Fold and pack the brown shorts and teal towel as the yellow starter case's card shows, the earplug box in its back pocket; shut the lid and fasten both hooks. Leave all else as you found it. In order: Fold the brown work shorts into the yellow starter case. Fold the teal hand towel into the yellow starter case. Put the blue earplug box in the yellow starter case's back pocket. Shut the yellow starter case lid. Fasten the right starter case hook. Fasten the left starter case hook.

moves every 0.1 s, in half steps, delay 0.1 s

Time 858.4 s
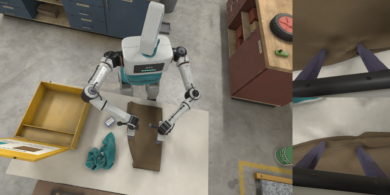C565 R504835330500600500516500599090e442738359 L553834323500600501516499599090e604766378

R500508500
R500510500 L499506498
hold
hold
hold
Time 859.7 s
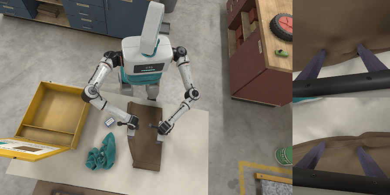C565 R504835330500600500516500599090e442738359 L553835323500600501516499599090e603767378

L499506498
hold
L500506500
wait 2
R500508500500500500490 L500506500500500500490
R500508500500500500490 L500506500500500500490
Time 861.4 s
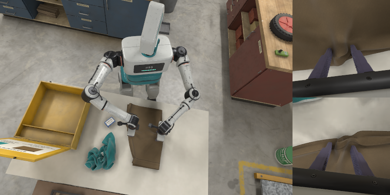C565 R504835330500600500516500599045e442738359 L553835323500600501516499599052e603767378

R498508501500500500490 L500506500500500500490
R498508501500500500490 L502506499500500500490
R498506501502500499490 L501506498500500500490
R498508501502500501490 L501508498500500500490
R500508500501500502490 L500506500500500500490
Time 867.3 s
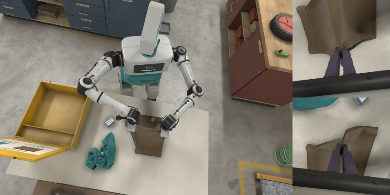C565 R504805331500600501516499599007e438725365 L553805323500600500515500599008e603753377

R497470505 L501468504
R497464505 L502462506e501472502
R496458507 L502458506
R498454507 L502454506e499464502
R498454507 L500454506e497454503
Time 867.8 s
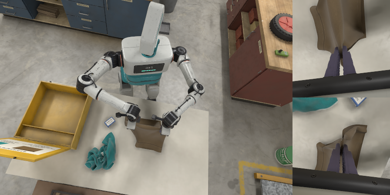C565 R503795332500600500516499599007e437722367 L553795324499600500515500599008e603748377

R496456507 L502454506e497456505
R496456507 L502456506e495456505
R498454507 L502454506e496462507
R498456507499498502500 L502454508e496464507
R498456507 L502454508499502498500e494458510
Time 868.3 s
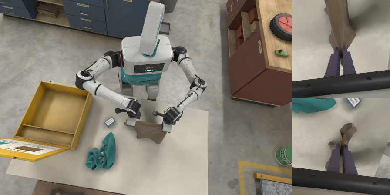C565 R503782334500600500516500599007e437717369 L553782326499600500515500599008e602736379

R498456507 L502456506
R495460505 L502460506
R497466505 L501466504e491474507
R497474505 L501474504e491472507
R497482503 L503482503e496480507
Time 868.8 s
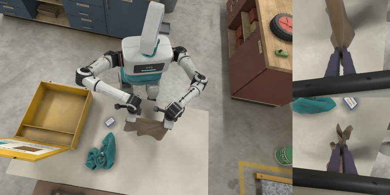C565 R503772335500600500515500599007e437713372 L552772328500600500516500599008e600728381

R498490501 L502490501e497488503
hold
hold
hold
hold
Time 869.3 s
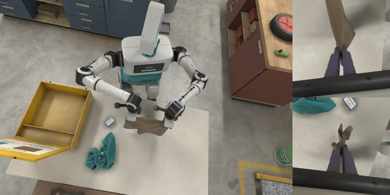C565 R503770336500600500515500599007e438712372 L552770328500600500516500599008e600725382

hold
hold
hold
R498496501e501490504 L504496499
R498482501e501478504 L504484499e500482500
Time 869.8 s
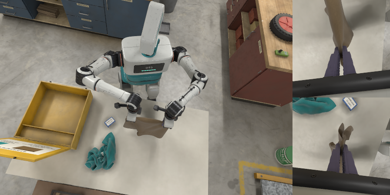C565 R503770336500600500515500599007e438712372 L552770328500600500516500599008e600725382

R498466501e501466502 L504466499e500468500
R498456501e502458499 L502454499e498458501
R498450501e502456501 L502450499e496454501
R498456501e502460499 L504456499e498458501
R498462501e500462500 L504460499e500460500
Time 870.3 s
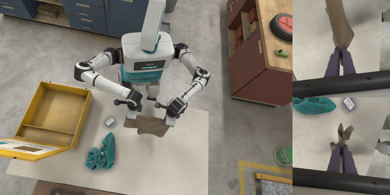C565 R503759336500600500515500599007e438702373 L552759328500600500516500599008e599716382

R498464499e500462500 L504462499e500462500
R498462499e500462500 L502462499e500462500
R498464501e500462500 L502464499e500462500
R498472501e499464498 L504472499e504466499
R498486501e498476499 L504486499e506478498
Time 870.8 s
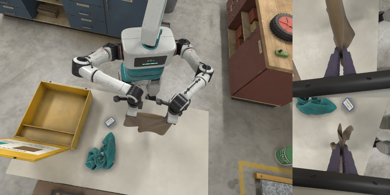C565 R503748336500600500515500599007e438692373 L552748328500600500516500599008e599705382

hold
hold
hold
hold
hold
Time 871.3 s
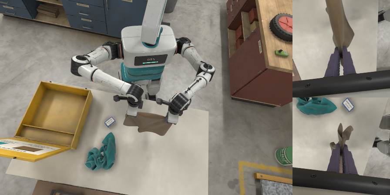C565 R503747336500600500515500599007e438689373 L552747328500600500516500599008e600702382

hold
hold
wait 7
B500500499
B500500495
B500500490
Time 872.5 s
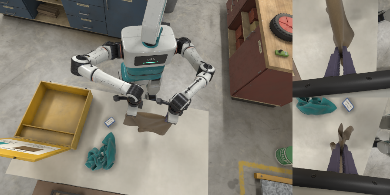C565 R502747336500600500515500599007e438689373 L552747328500600500516500599008e599702382

B500500484
B500500478
L502500499 B500500472
B500500467
B500500462
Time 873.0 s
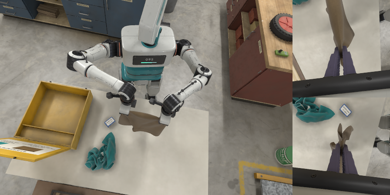C565 R493747338500600500523500597007e432689379 L541747326500600500524500597008e594702377

B500500457
R496500500 L499500498 B500500452
B500500448
R496500502500502500500 B500500443
R498500501 B500500439
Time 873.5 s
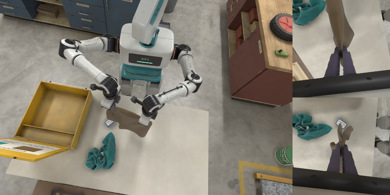C565 R472747345500600500541500591007e420689396 L517747324500600500542500591008e579702365

B500500435
B500500432
B500500429
B500500426
B500500423
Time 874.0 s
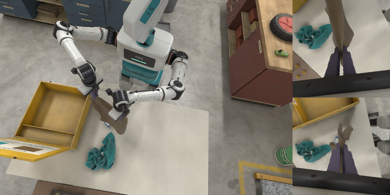C565 R445747362500600500564500577007e408689424 L483747330500600500564500577008e554702354

B500500421
B500500420
B500500418
R499500502 B500500417
L500500500 B500500417
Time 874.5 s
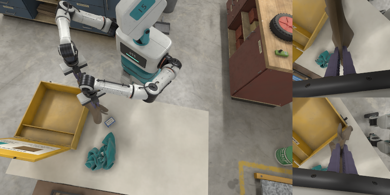C565 R420747391500600500584500554007e405689460 L447747348500600500585500553008e522702349

B500500417
B500500417
B500500418
B500500419
B500500420
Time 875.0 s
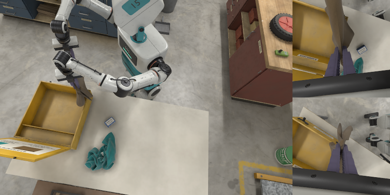C565 R405748427500600500597500524007e412689497 L417747378501600500597500524008e488702354

B500500422
B500500425
B500500427
B500500430
B500500434
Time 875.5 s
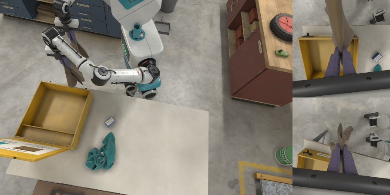C565 R402748462500600500600500494007e430689528 L399747412500600500600500494008e460702369

B500500437
L501500496 B500500441
B500500445
B500500450
L499500498 B500500454
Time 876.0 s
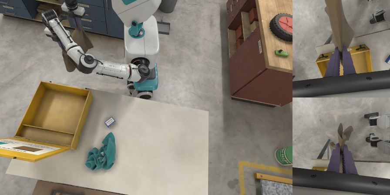C565 R407747490500600500596500472007e450689548 L393747441500600500596500471008e441702386

R500500500 B500500459
B500500464
B500500470
B500500475
B500500481
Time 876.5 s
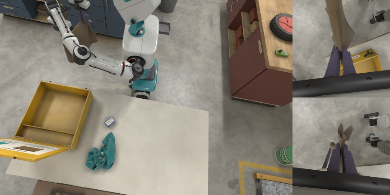C565 R413748506500600500591500458007e465689557 L392747460500600499591500458008e432702399

B500500486
R501498497 L500500496 B500500492
B501500497
B509500500
B521500501
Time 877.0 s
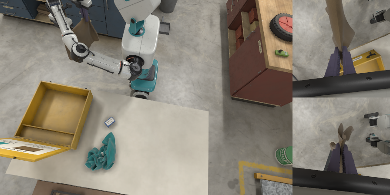C565 R415747509500600500589500455007e470689560 L392747464500600500589500455008e429702403

B533500500
B544500500
R497502502 B553500500
B559500500
B561500500
